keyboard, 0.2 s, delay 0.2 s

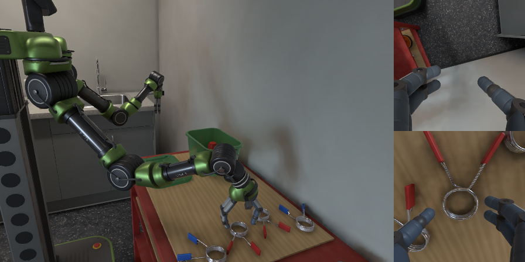R 159 549 688, 0 100 0, -99 0 -12, 72, tips 0 -45 146, 12 44 146, -12 43 147. L -249 458 1704, 0 100 -1, -3 1 100, 54, tips 0 36 146, 12 -35 147, -12 -35 147. Base. Camera 598, 1 33 94, 100 -3 0

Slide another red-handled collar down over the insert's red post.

R> f1
